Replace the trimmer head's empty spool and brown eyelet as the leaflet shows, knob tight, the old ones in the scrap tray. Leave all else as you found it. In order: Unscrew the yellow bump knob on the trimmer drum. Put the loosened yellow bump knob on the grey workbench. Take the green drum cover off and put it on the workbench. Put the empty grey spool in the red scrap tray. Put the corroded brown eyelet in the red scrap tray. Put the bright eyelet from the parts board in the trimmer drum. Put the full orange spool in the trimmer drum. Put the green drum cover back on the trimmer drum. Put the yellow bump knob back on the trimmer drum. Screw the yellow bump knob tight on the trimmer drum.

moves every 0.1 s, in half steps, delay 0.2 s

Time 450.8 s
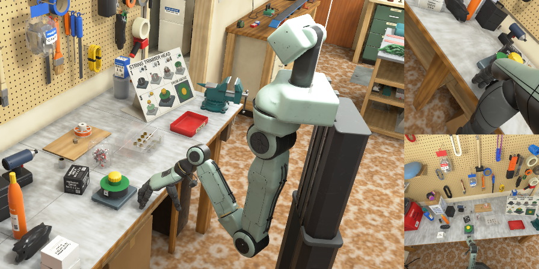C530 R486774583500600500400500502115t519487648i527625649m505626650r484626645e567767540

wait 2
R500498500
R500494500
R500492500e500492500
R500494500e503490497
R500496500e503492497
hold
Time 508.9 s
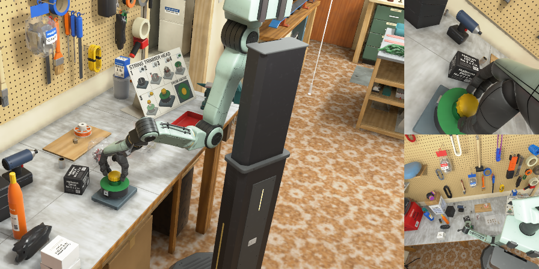C530 R441754601499600499417500555052t519520649i531592650m508591650r487549579e527728647

R501500502501504497500t500505500i500496500m500496500
R501500502499494498500t501505499m500499500
R500500500500464500500t501513497i499495498m500496498r500500497
R500500500500436500500t501517496i499492498m500493498
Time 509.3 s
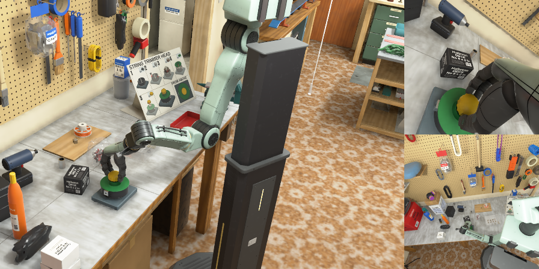C530 R441754601500600500424500565043t519525649i531587650m508587650r487549579e524726642

R501498502500424500500t500514497i499494499m500494498r500500496
R501498504498422501500t500514497i499493499m500493498r500500497
R499498503498422501500t499514497r500500497
R499498503498426501500t498513498m500494499r500500497
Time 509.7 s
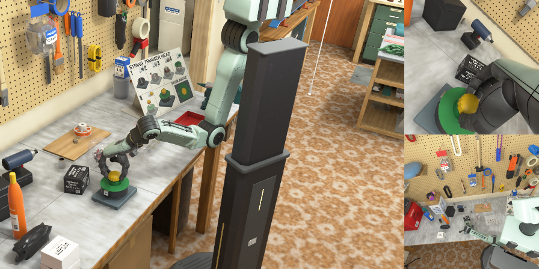C530 R441754601501600501403500524039t521527648i531585650m508586649r487549576e530729650

R499498503498430501500i500494499r500501497
R499498503498430501500t498512498m500495499r500501497
R499498503500430500500t498511498i500495499r500501497
R499498503500432500500t498509498i499497499m500497499r500501497
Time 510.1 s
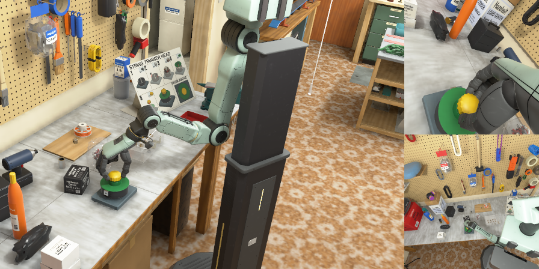C530 R442754601501600500405501469039t521527649i531585650m508586649r487550572e534731658

R498498501498432501500t497507499i499497500
R498498501497430499500t497506499i499498500r500501498
R496498501499428498500i500497500
R496500501500424500500m500497499
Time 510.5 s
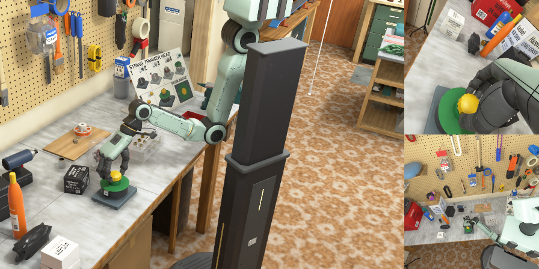C530 R442754601500600501433500426040t520526649i531585650m508586649r487551568e531730659

R496498501500422500500r500500501
R496498501499420498500t499506499i500498500m500498500
R496498501499420498500
R496498500499420498500t499505499r500500501
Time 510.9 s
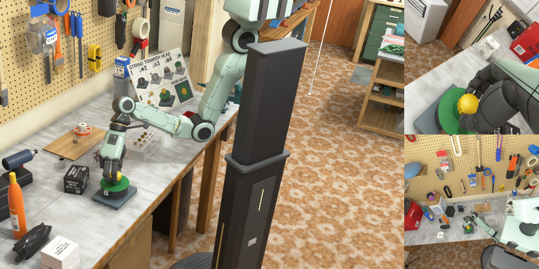C530 R442754601500600501484501401040t519526649i531585650m508586649r487551568e520728657

R497498499499428498500i499498499r500499502
R497498499499458498500t498504499i499499499
R497498499500486500500m500498499r500499502
Rt497506499i500498500
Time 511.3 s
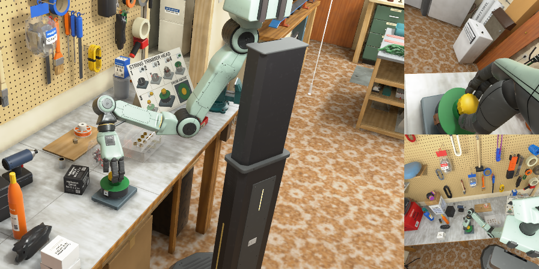C530 R442754601500600500538500407041t520526649i531585650m509586650r487551570e505721653

Rt498509498i500496499m500497499r500500499
Rt499507499i500497500
Rt500502500i500499500m500499500r500500499
R499498498500502500500t501499500i500501500m500501500r500500501
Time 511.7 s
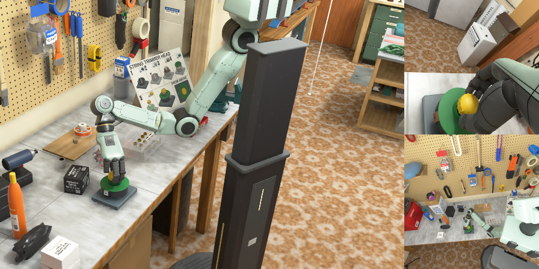C530 R441754602500600500540500408040t520526649i531585650m509586649r487550570e503721653

R499498498500504500500t500499500i499501500
R500498500500512500500t500499500i499502500m500501500
R500500500500538500500t500499500i500502500m500502500
R500500500500564500500t500497500i500504500m500504500
R503500501500576500500t500496500
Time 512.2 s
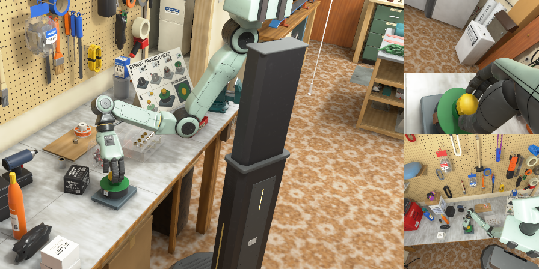C530 R441754601500600500536500407044t520524649i531587650m509587650r487550571e504721653

R503500501500578500500
R502500499501578502500r500499504
R500500500501576502500t500500499r500499506
R500500500501574502500t500501500r500499506
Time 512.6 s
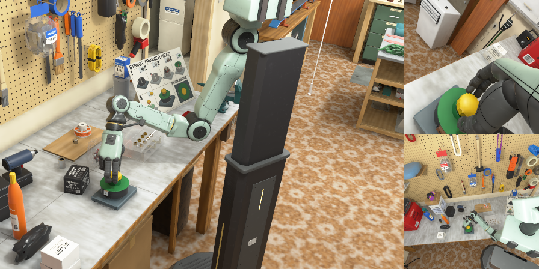C530 R441754601501600500483500401052t520520649i531591650m509591650r487550571e517727657

R500500500501574502500r500499504
R502500499501572502500i500501500r500499503
R502500499501568502500r500500502
R502500499501566502500
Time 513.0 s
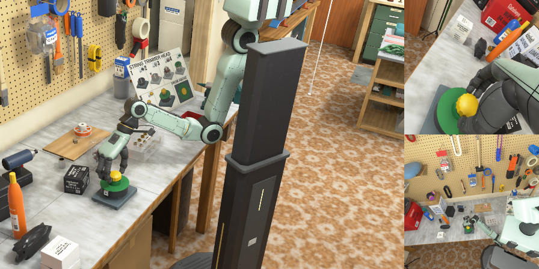C530 R441754601501600500432501427051t520521649i531591650m509591650r487549578e530730659

R500500500501566502500
R500502500501568502500
R500500500501568502500
R502500499502570499500
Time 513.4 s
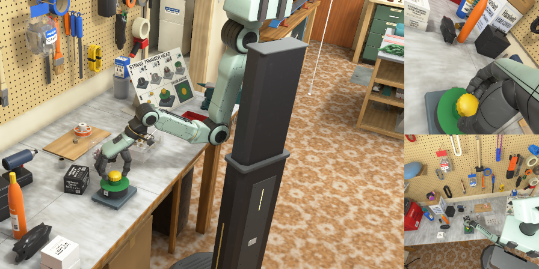C530 R441754601501600500405501470052t520521649i531592650m509591650r487548580e534731658

R499500498502574499500
R499500498502576499500
R499500498502576499500
R500500500502566499500t500503500i500497500m500498500
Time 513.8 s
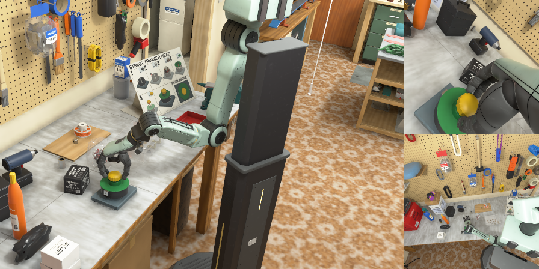C530 R441754602500600499403500524052t520521649i531592650m509591650r487548580e531729652

R502500499502538499500t500505500i500495500m500495500
R502500499501514497500t499505500i500495500
R500498500501504497500t499500500i500499500m500499500
R501498502502494499500t500506499i500499500m499499500r500500499
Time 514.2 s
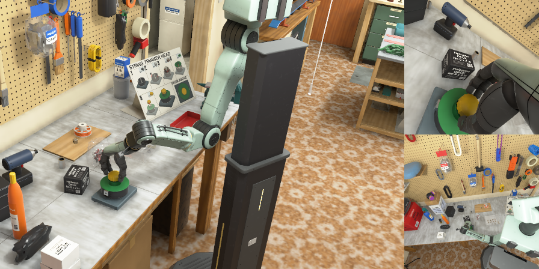C530 R441754601499600500424500565047t520523649i531589650m509589650r487548580e524726643

R500500500500464500500t501513497i499495499m499496498r500500496
R500502500500438500500t501519496i499492499m499493498
R501500502500428500500m500493498r500500496
R499498503498426501500t501517496i499492498m500492498r500500497
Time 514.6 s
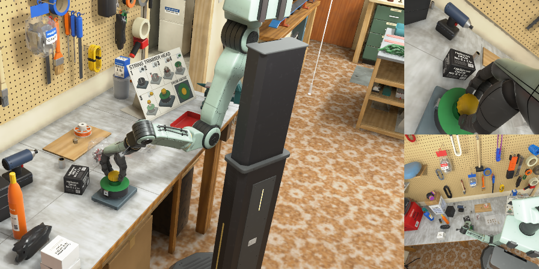C530 R441754601500600500418500557041t520526649i531586650m508587649r487549578e525727644

R499498503498426501500r500500497
R499498503498428501500t500515497i499493499m500493499r500500497
R498498501498428501500r500501497
R498498501498436501500t500514498r500501497
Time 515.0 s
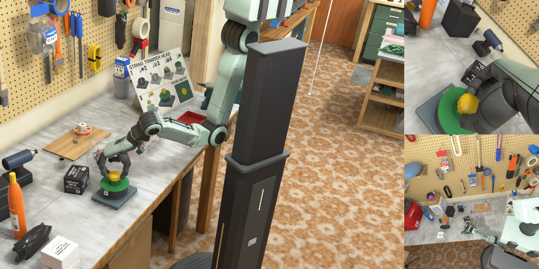C530 R441754601501600501400501498039t520527648i530585650m507586649r487549573e534730656

R499496503498464501500t500513498i500494499r500501497
R498494501498488501500t500512498i500495499m501495499
R498496501500498500500t499510498i500496499m501496499r500501498
R500498500t499508498i499497499m500497499r500502499
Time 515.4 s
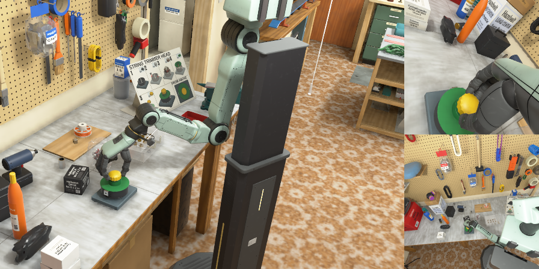C530 R441753601500600500407500463040t520527649i531585650m508586650r487550570e534731658

Rt499506499i499498500m500497499
Rt500506499m500497499
R501496502t501508499i500496500m500496499
R501480504500502500500i500496499
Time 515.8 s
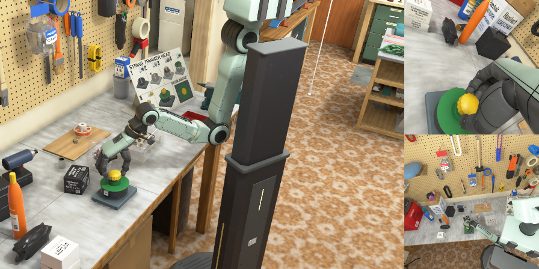C530 R441753601500600500408500462041t519526648i531586650m508587650r487552568e534731658

R508466510500504500500
R527466526500510500500t500507499i499497499
R546478545500516500500
R559502557500516500500
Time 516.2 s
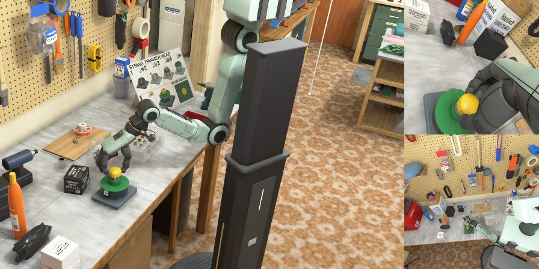C530 R442749602500600500407500463041t519526649i531585650m508587650r487552568e534731658

R562528564502516499500t500508499
R559546561501516497500
R552556555499514498500
R547566551500512500500
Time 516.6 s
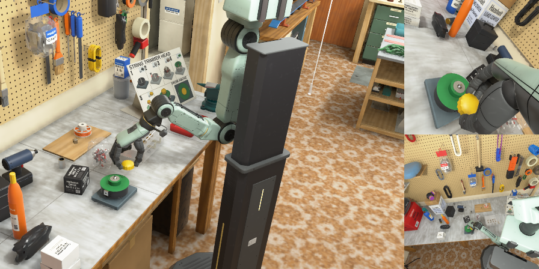C530 R454749614500600500403500475041t519526649i531586650m508587650r487552568e547732666

R543572546502512499500t501508499
R535570538502512499500
R525564527501512502500
R514552514t501507499
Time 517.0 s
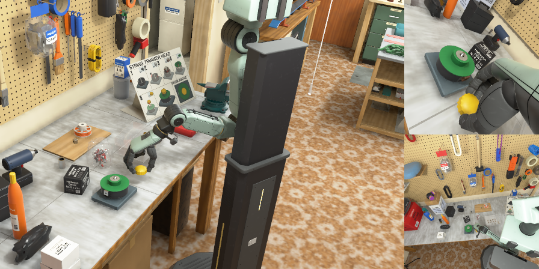C530 R465763625501600500401501485041t519527649i531586650m508587650r487552568e564730677

R503540503500502500500t500506499
R500528500
R500516500
R500506500m500497499
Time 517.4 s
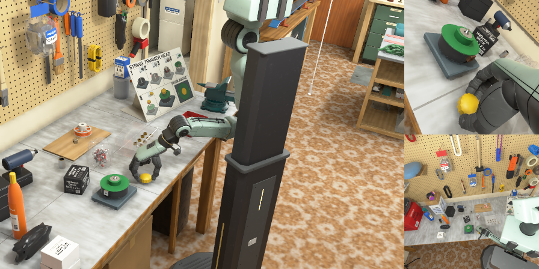C530 R468775629500600500400500490041t520526649i531586650m508587650r487552568e571728681

hold
Rt501508499m500496499
hold
Rt501506499i500498500m500497499
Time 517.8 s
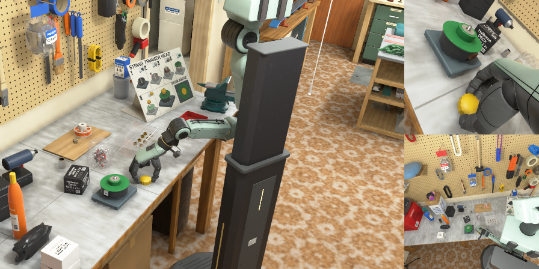C530 R468777629500600500400500491041t519526649i531586650m508587650r487552568e571728681

Rt500502500i500499500m500499500
Rt500499500i500501500m500501500
hold
Rt500499500i500501500m500501500
Rt500498500i500501500m500501500
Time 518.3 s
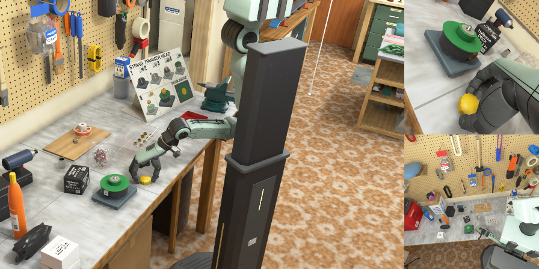C530 R468777629500600500400500491042t519526649i531587650m508588650r487552568e571728681

Rt500496500i500504500m500504500
Rt500491500i500508500m500508500r500498504
Rt500488500i500511500m500510500r500497507
Rt500488500i500509500m500509500r500497508
Ri499507500m500506500r500499507
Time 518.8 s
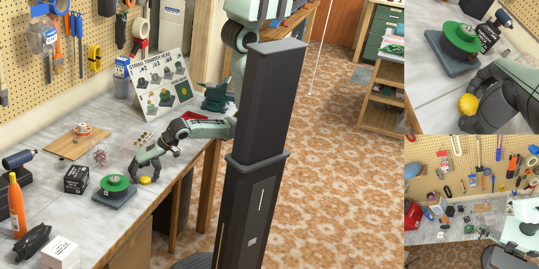C530 R468777629500600500400500491053t519521649i531592650m508593650r487550570e571728681

hold
R500498500t501501500i500500499m500501500r500500503
R500480500t501505500i500499500m500499500
R500458500t501513499i500495500m500495499r500500499
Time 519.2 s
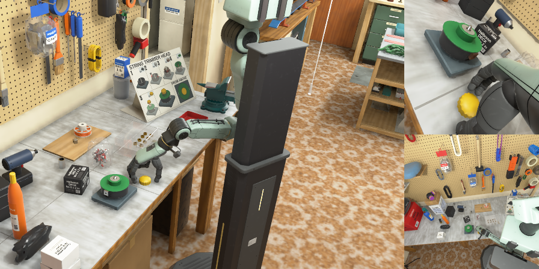C530 R468777629500600500400500491069t519512648i530600650m508600649r487549578e571728681

R500448500t501518498i500492500m500492499r500500496
R500454500t499499500i500499500m500500501r500500501
R500474500t499495501i500499500m500500501r500500502
Rt499490501i500502500
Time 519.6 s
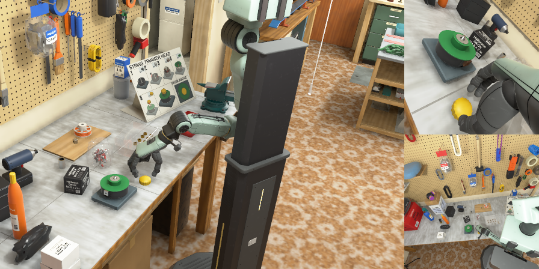C530 R468767629500600500400500491049t520526647i530594650m508594649r487548577e570729680

hold
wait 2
Rt500496501i499506502m500494497
Rt500487502i496515502m499478485
Rt501482501i493519501m499464465
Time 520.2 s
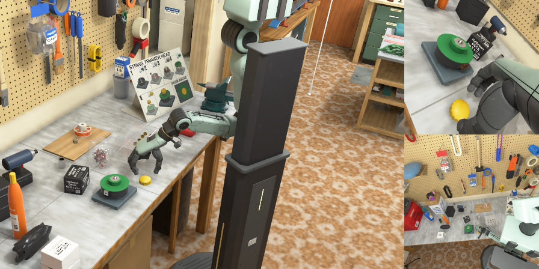C530 R468766629500600500400500490060t519516648i530596650m508595650r487548579e569729680

Rt501481499i493521497m500466451
Rt500484498i493514497m502482459
Rt500489498
Rm500500492
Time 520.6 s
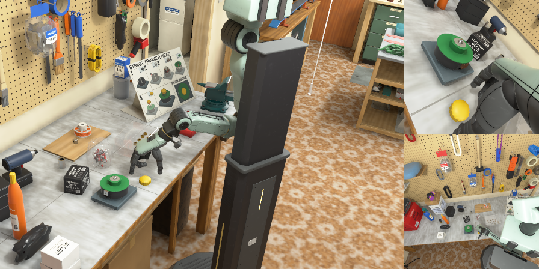C530 R468766629500600500400500490070t520498650i524617651m507558613r487548579e569729680

hold
Rm500500499
hold
R499498498497502499500t500502501i500498501
R494492496489512500500
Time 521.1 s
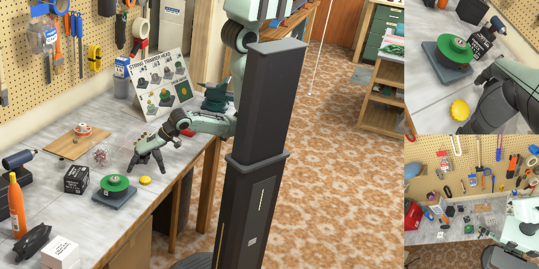C530 R468766629500600500400500490082t520487648i519625648m508553590r487548579e569729680

R489484493480520499500t500501500i500493501
R485480488477522500500t500503501
R484480485475524501500t500507501i500494501
R483482483475524501500t500510500i500494500
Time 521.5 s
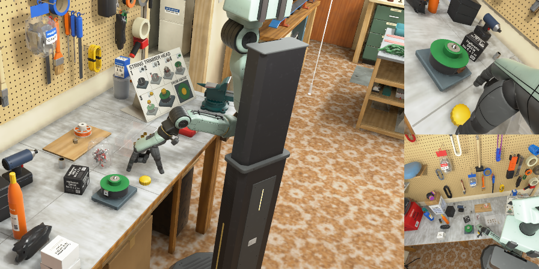C530 R467763627500599489400500501078t520489648i519619650m508553590r487548579e569729679

R482482479475524503500t499510499i500492500
R481482477476522505500t499509500i500491500
R481484477476522505500t500509500i500496500
R478484476475524507500t500510500i500495500
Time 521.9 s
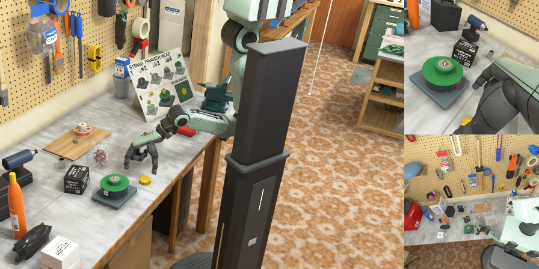C530 R462759622495596471402500519061t520501649i520610650m508553590r487548579e568729678

R478484474476524509500t500508500i500496500
R479486472477522508500t500503500i500495500
R480486473478522510500t500502500i500495500
R481488473478524510500t500499500i500499500
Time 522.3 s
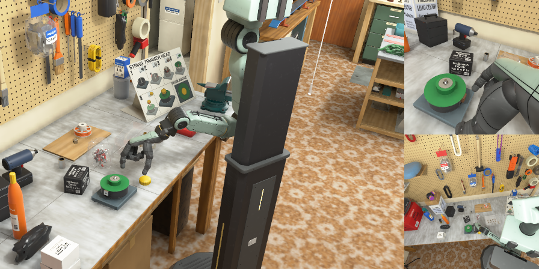C530 R456755615482587455408500538047t519512649i520603650m508553590r487548579e566730679

R481490473476524511500t500506500i500494500m500500498r500500499
R480492473477524513500t500501500i500498500m500499500r500500501
R482494475480524514500t500505500i500495500m500500499r499500500
R484496474480524516500t500499500i500501500m500500501r500500501
